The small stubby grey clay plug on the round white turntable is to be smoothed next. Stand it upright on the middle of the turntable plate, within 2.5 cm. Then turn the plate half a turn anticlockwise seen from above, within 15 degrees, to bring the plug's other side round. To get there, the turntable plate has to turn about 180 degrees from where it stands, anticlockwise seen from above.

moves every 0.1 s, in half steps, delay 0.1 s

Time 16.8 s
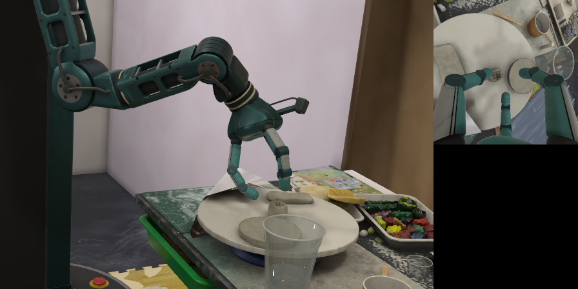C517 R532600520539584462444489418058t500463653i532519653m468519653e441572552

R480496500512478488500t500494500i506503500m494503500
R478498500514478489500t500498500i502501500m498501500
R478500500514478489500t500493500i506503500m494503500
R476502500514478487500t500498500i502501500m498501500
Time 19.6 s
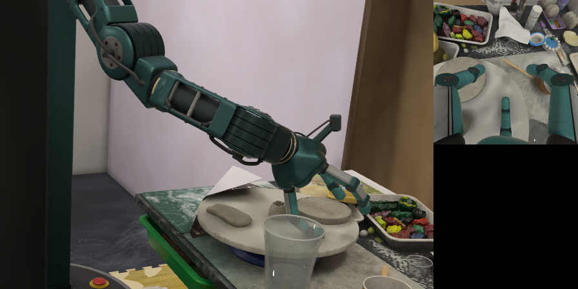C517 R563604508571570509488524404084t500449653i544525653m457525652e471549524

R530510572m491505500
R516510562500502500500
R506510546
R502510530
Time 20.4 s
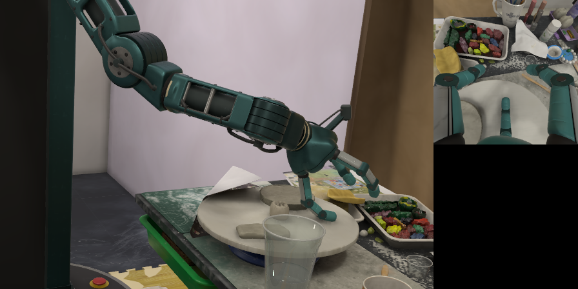C517 R569604525571570508487524404085t500449653i544525653m456525653e469555534

R500490502
R498466502t500497500i502501500m489506500
R494438503i503502500m494504499
R484422503t500495500i504502500m501499499
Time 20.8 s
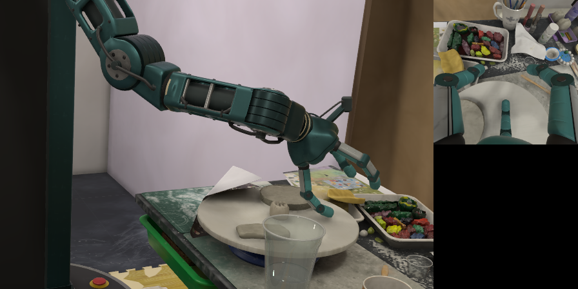C517 R568596525571570508487524404094t500447653i545526653m447531653e467557535

R465422507t500496500i504502500
R445434512t500496500i504502500
R430448517t500495500i504503500m499500500
R422458520t500497500m499500500
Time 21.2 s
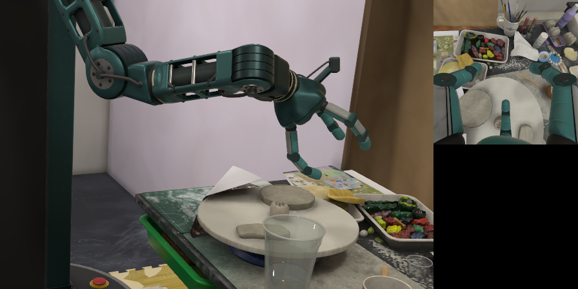C517 R557581528571570508487524404099t500442653i550529653m449529652e458563538

R426468520t500495500i505503500m496502500
R440476515500500502500
R467488508
R490498502
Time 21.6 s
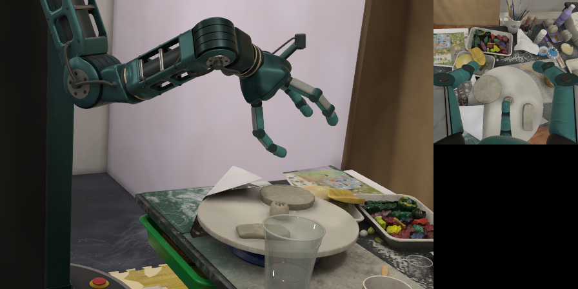C517 R545575531571570507486524404108t500438653i554531653m446531652e450568542

hold
hold
hold
hold
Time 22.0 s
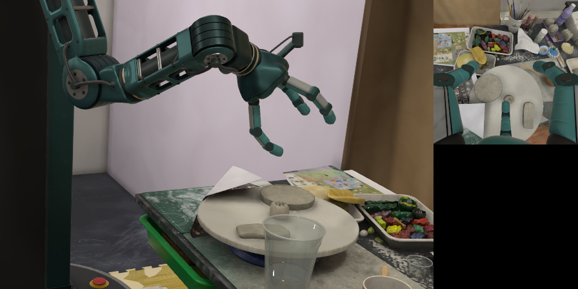C517 R545575531570571508487524404109t500437653i554531653m446531652e450567541

hold
hold
hold
hold
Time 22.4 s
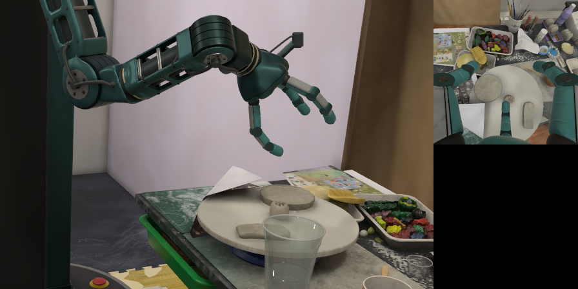C517 R545575531570571508487524404109t500437653i554531653m446531652e451567541

hold
hold
hold
hold
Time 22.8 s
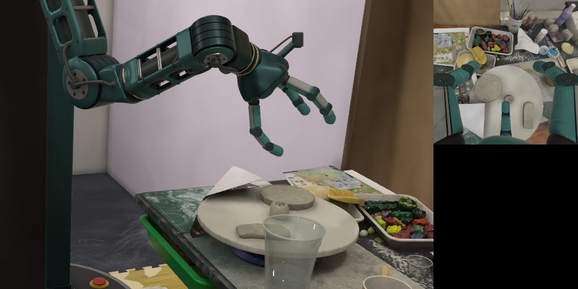C517 R545575531570571508487524404109t500437653i554531653m446531652e451567541

done
